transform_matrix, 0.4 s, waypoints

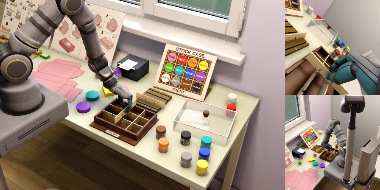R 391 -179 69, 1 -7 -100, 11 -99 7, 0, tips 13 34 104, 18 45 105, 3 45 105. Base. Camera -404 -874 894, 64 50 -58, 62 -78 2
matrix: 0.994 0.109 0.009 0.391 0.109 -0.991 -0.072 -0.179 0.001 0.073 -0.997 0.069; gripper: 0.000; thumb: 0.013 0.034 0.104; index: 0.018 0.045 0.105; middle: 0.003 0.045 0.105
base: 0.000 0.000 0.000

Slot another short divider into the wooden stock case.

matrix: 0.993 0.119 -0.014 0.391 0.118 -0.990 -0.076 -0.179 -0.022 0.074 -0.997 0.064; thumb: 0.014 0.044 0.101; index: 0.017 0.038 0.103; middle: 0.003 0.042 0.104
